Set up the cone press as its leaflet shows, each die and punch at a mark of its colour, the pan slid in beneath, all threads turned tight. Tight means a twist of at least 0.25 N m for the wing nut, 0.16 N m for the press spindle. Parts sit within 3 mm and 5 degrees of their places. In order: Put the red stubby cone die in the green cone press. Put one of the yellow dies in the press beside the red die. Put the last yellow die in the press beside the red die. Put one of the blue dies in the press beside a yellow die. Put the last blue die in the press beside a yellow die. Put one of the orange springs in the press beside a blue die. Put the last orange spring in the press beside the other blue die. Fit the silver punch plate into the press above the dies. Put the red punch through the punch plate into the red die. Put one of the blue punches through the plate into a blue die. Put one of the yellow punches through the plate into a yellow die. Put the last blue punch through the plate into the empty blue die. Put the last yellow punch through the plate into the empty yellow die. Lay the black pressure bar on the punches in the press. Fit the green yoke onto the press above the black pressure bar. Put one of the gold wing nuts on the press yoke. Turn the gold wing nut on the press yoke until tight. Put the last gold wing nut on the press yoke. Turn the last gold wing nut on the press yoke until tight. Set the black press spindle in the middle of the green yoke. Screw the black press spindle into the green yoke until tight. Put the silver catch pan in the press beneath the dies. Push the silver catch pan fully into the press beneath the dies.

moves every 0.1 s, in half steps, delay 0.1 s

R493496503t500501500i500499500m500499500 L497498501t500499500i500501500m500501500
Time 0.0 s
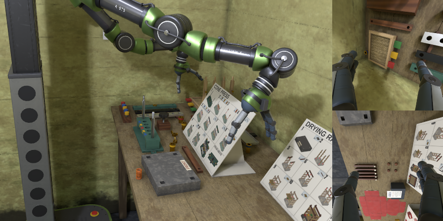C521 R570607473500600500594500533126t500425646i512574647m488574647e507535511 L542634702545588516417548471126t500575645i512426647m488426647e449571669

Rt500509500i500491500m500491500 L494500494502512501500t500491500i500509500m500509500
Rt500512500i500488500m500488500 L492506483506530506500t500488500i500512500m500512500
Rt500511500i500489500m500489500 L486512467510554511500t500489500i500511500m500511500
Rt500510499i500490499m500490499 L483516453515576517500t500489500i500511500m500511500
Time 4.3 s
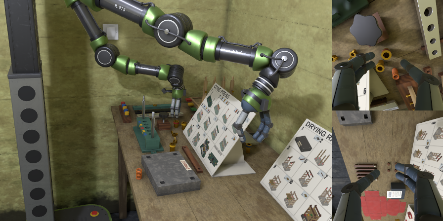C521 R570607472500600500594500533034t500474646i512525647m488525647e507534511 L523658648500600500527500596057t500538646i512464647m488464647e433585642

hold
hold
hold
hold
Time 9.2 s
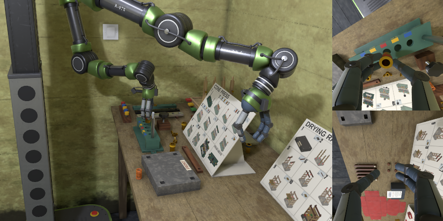C521 R570607473500600500594500533034t500474646i512525647m488525647e507534511 L487647608499600496528504596020t500517645i512480647m488480647e407593637

hold
hold
hold
hold
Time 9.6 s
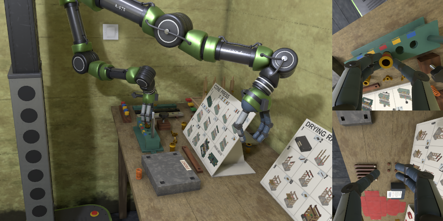C521 R570607472500600500594500533034t500474646i512525647m488525647e507534511 L487652607498600496528504596020t500517645i512480647m488480647e408593637

hold
L498502503
L498508503
L498512503
L497514501t500486495i500514495m500514495
L497514501
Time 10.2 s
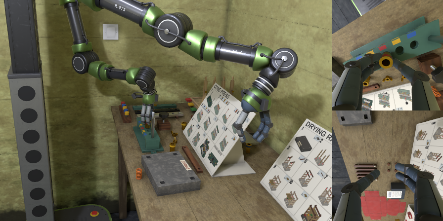C521 R570607472500600500594500533034t500474646i512525647m488525647e507534511 L487654607498600496528505596020t500517645i512480647m488480647e408593637

L497512501
L497512501
L497512501
L497514501
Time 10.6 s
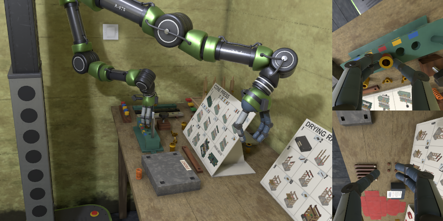C521 R570607472500600500594500533034t500474646i512525647m488525647e507534511 L487656607498600496528504596020t500518645i512480646m488481646e409593637

L497514501
hold
hold
L497498501
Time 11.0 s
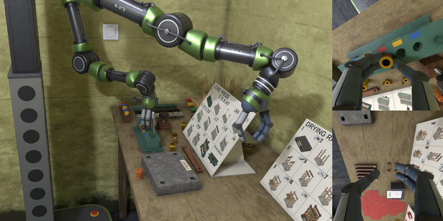C521 R570606473500600500594500533034t500474646i512525647m488525647e507534511 L487658607498600496528504596020t500518645i512480646m488481646e409593636

hold
hold
hold
hold
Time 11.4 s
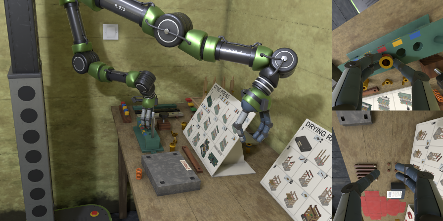C521 R570607473500600500594500533034t500474646i512525647m488525647e507534511 L487658607498600496528504596020t500518645i512480646m488481646e409593636

hold
Lt500493498i500507498m500507498
L498492503t500500499i500501500m500501500
L498470503t500502500i500498500m500498500
L503446507500502500500t500502500i500497500m500497500
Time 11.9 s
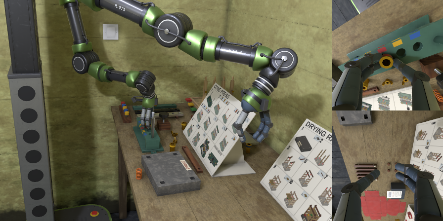C521 R570607472500600500594500533034t500474646i512525647m488525647e507534511 L487657607498600496528504596022t500519646i512480647m488480647e409593637

L525428521500512500500t500503500i500496500m500496500
L552428541501524498500t500508500i500492500m500492500
L585448564501538498500t500515500i500487500m500487500
L607472581502548497500i500490500
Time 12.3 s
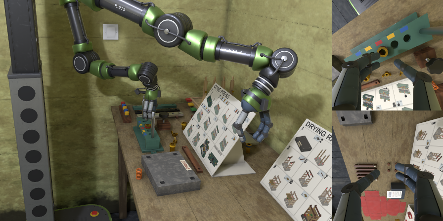C521 R570606472500600500594500533034t500474646i512525647m488525647e507534511 L492648611498600496535504594033t500525646i512474647m488474647e409593637

L619492592504554498500i500493500
L624500595503556495500
L626504596503556495500
L626508596503556495500t500501500
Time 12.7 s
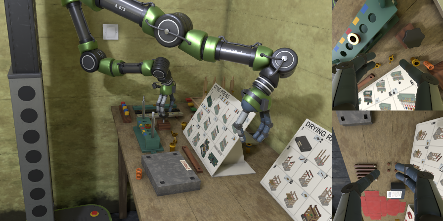C521 R570607473500600500594500533034t500474646i512525647m488525647e507534511 L510646624498600498559503580053t500535646i512465647m488465647e417591638

L618520591503554495500
L604536582503548495500
L572554558500534496500
L540560533
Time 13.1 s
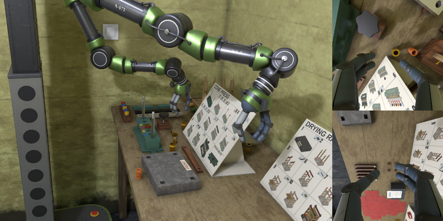C521 R570607472500600500594500533034t500474646i512525647m488525647e507534511 L529649637498600500579501561054t500536645i512465647m488465647e429587641

L515548514
hold
hold
hold
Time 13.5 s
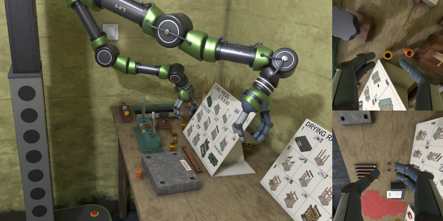C521 R570607472500600500594500533034t500474646i512525647m488525647e507534510 L532657640499600499583501556054t500536645i512465647m488465647e433585642

L497502501
hold
hold
hold
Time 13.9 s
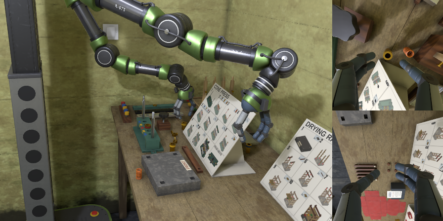C521 R570607473499600500594500533034t500474646i512525647m488525647e507534510 L532657640500600499583501556054t500536645i512465647m488465647e433585642

hold
L500508500501512498500t500495500i500505500m500505500
L503520499501524498500
L503532499501530498500t500495500i500505500m500505500
L504540500501528498500t500495500i500505500m500505500
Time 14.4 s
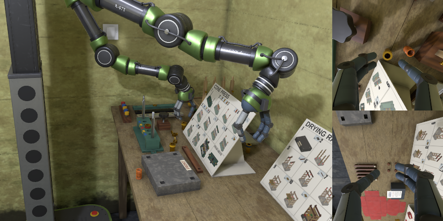C521 R570607472500600500594500533034t500474646i512525647m488525647e507534510 L533659640500600500586500551046t500532646i512469647m488469647e433585642

L502544501501520498500t500495500i500505500m500505500
L499542502t500498500i500502500m500502500
L497530501t500493499i500506499m500506499
Lt500497499i500503499m500503499
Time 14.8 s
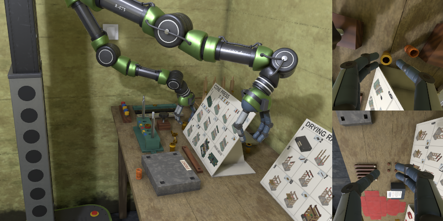C521 R570607473500600500594500533034t500474646i512525647m488525647e507534510 L534666640500600501591500541038t500528646i512473647m488473647e435584643

Lt500491497i500507498m500507498
Lt500501500i500499500m500500501
Lt500503501
Li500497501m500497501
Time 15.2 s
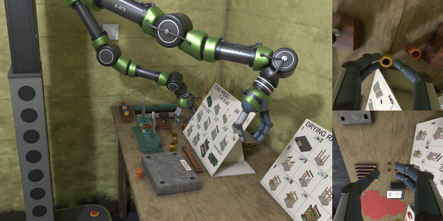C521 R570607472500600500594500533034t500474646i512525647m488525647e507534510 L534667640500600501591499541028t500523644i512477646m488477646e435584643

Lt500498501i500503501m500504500
Lm500506500
Lt500495500i500505500
Lt500495500i500505500m500505500
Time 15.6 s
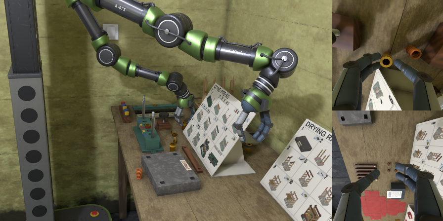C521 R570607472499600500594500533034t500474646i512525647m488525647e507534510 L533667640500600501591499541026t500522645i512478647m488480647e435584643

Lt500495500i500505500m500506500
Lt500495500i500505500m500506500
Lt500498499i500503499m500503499
Lt500492496i500507497m500506497
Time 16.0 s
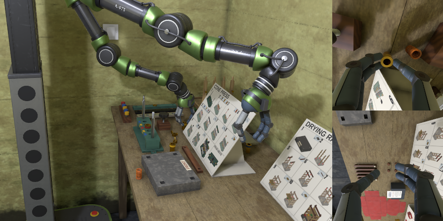C521 R570607472500600500594500533034t500474646i512525647m488525647e507534510 L533667640500600501591499541020t500519646i512481647m488483648e435584643

Lt500486494i500511495m500511495
Lt500484493i500512495m500511495
Li500512496m500511496
Lt500486495
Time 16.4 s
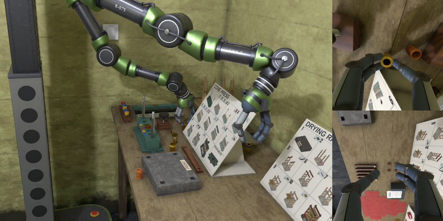C521 R570607473499600500594500533034t500474646i512525647m488525647e507534510 L533667640500600501591499541017t500518644i512482646m488484646e435584643

hold
Li500513496
hold
hold
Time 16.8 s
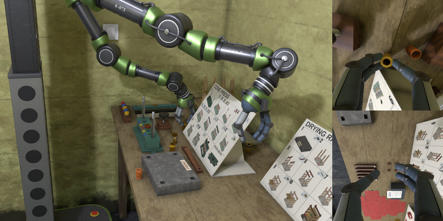C521 R570607472500600500594500533034t500474646i512525647m488525647e507534510 L533667640501600501591499541017t500517644i512482646m488484646e435584643

Rt500492500i500508500m500508500 L497468501
Rt500490500i500510500m500510500 L494436498
L475408479
L452398457499502502500
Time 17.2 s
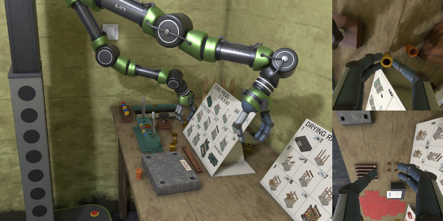C521 R570607472499600500594500533048t500467646i512532647m488532647e507534510 L533662640501600501591499541017t500517644i512482647m488484646e434584643

L421412427
L398434408
L383454393498500503500
L378462387500500504500
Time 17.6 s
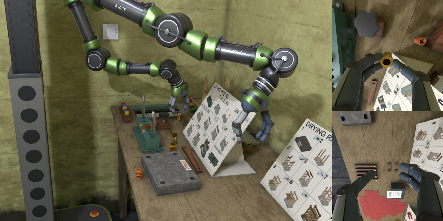C521 R570607472499600500594500533053t500464645i512535647m488535647e507534510 L522649629500600500592499540017t500517644i512482647m488484646e423589641

L377466385500500504500
L375468383
L376476386498500503500
L383486393498500503500
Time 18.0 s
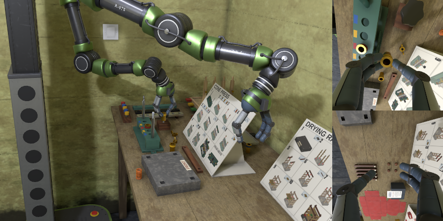C521 R570607472499600500594500533053t500464645i512535647m488535647e507534510 L503644611499600500592501540017t500517644i512482647m488484646e410593639

L412514419
L444538450
L472540477
L487528491
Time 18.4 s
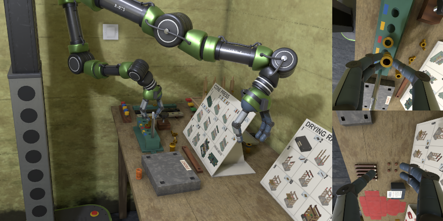C521 R570606472500600500594500533053t500464645i512535647m488535647e507534511 L490646599498600500592502540017t500517644i512482647m488484646e403594639

L494512498499500502500
hold
hold
hold
hold
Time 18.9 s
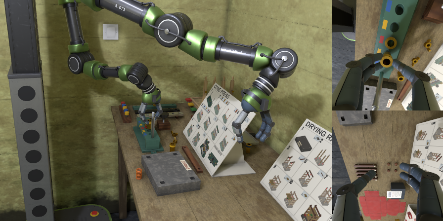C521 R570606473500600500594500533053t500464645i512535647m488535647e507534511 L489649598497600499592503540017t500517644i512482647m488484646e402595639

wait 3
Li500514495
hold
hold
L498500499
L499504497503500499500
L500508496504500500500
L502510497
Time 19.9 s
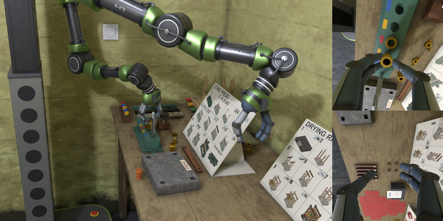C521 R570606473500600500594500533053t500464645i512535647m488535647e507534511 L490649598497600500592503540017t500517644i512482647m488484646e403594639

L502512497504500500500
L501512498
L498514499
L497514501
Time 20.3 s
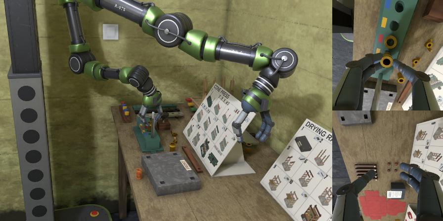C521 R570607472500600500594500533053t500464645i512535647m488535647e507534511 L490651597497600502592502540017t500517644i512482647m488484646e404594638

L497514501
L497498501
hold
hold
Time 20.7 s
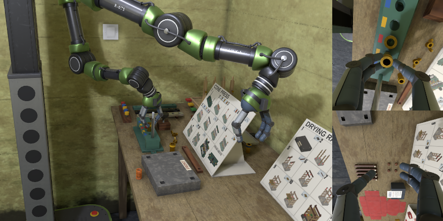C521 R569606473500600500594500533053t500464645i512535647m488535647e507534511 L490652597497600502592502540017t500517644i512482646m488485646e404594638

hold
hold
L496498502
hold
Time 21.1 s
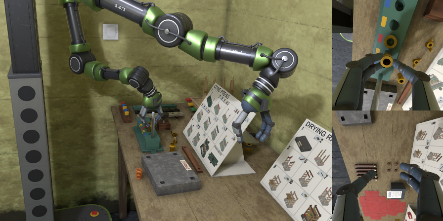C521 R570607472499600500594500533053t500464645i512535647m488535647e507534511 L490652597497600502592502540017t500517644i512482646m488485646e404594638

L496492502
L496488502
L496486502
hold
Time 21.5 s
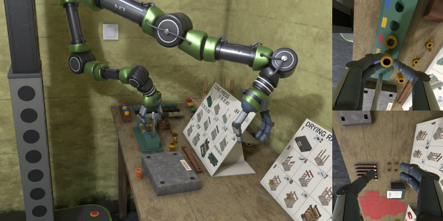C521 R570607473500600500594500533053t500464645i512535647m488535647e507534511 L490651597497600502592502540017t500518644i512482646m488485646e404594638

hold
hold
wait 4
L499500502502500501500
L497504501
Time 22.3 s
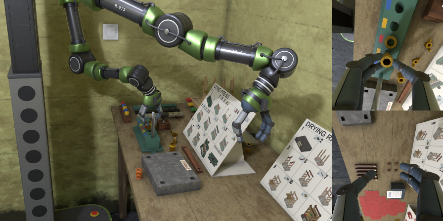C521 R570607473500600500594500533053t500464645i512535647m488535647e507534511 L490650597497600502592502540017t500518644i512482646m488485646e404594638

L497508501503498502500
L497512501
L497512501t500487496i500514494
L497514501500500500500
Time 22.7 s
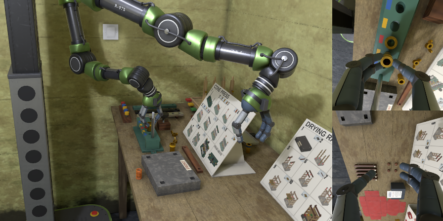C521 R570607472500600500594500533053t500464645i512535647m488535647e507534511 L490652597495600504591503541017t500518644i512482646m488485646e405594637

L497512501
L499512502
L499512502
L499514502
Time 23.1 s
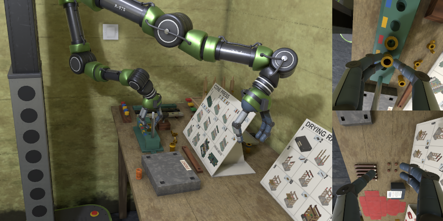C521 R570606473500600500594500533053t500464645i512535647m488535647e507534511 L490654597495600504591503541017t500518645i512483646m488485646e405594637

L497512501
L497512501
L497512501
L497514501
